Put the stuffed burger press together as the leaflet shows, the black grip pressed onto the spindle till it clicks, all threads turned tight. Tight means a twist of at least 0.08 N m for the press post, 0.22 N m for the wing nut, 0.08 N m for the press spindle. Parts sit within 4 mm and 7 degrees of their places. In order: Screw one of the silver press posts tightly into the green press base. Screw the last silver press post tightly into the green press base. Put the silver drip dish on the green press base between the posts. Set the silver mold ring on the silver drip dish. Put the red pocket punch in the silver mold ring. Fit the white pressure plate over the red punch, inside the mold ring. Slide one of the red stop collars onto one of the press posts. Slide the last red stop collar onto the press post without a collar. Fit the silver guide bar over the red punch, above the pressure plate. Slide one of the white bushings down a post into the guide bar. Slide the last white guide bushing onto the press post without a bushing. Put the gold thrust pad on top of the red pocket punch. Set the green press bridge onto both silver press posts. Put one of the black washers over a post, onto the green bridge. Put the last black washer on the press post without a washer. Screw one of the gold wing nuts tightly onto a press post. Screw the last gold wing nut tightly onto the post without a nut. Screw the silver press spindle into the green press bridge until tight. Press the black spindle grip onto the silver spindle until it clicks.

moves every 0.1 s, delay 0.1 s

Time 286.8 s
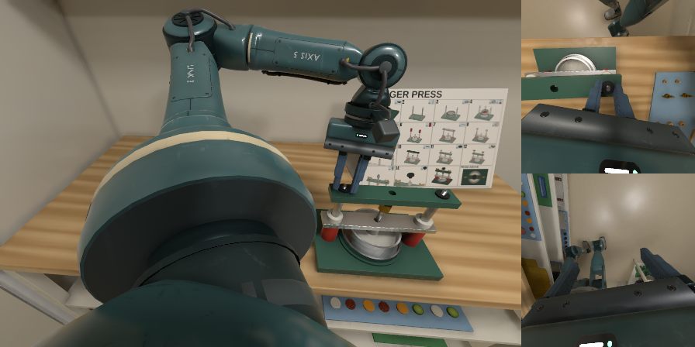C540 R590558182501600500531499405110e554501116 L543575329494598480405500531022e473518357 E572539

hold
hold
L500500500500500500514
hold
hold
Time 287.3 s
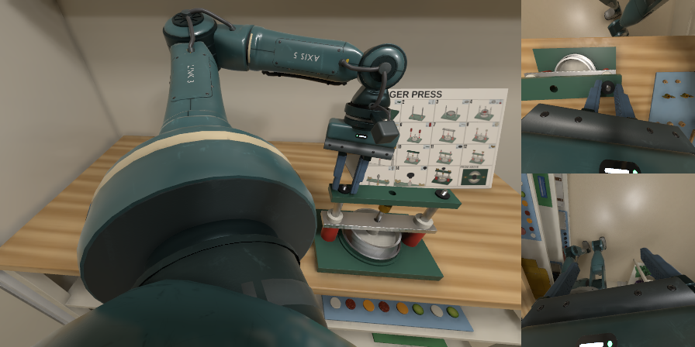C540 R590558182501600500531499405110e554501116 L543576329494598480405500531028e473518357 E572539

hold
hold
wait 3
L500490500
L502480501500500500503
